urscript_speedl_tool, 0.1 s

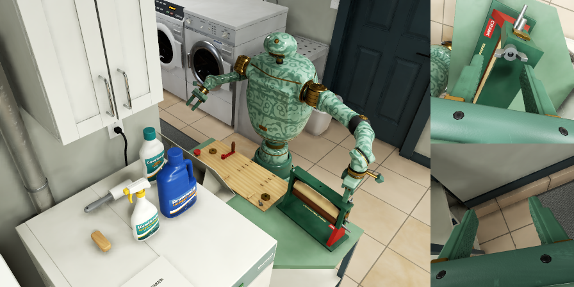R -151 1223 1972, -64 65 -41, -55 -1 84, 62. L 549 1034 995, 0 100 0, -66 0 -75, 46. Base. Camera 2098, 1 61 79, 100 -1 0

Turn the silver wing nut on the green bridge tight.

speedl(in_tool([0.000, 0.000, 0.000, 0.00, 0.00, 0.00]), a=5) # right
rq_move(112) # right
speedl(in_tool([0.023, -0.112, -0.001, 0.00, 0.00, 0.00]), a=5) # left
rq_move(149) # left
set_base([0.000, 0.000, 0.00])
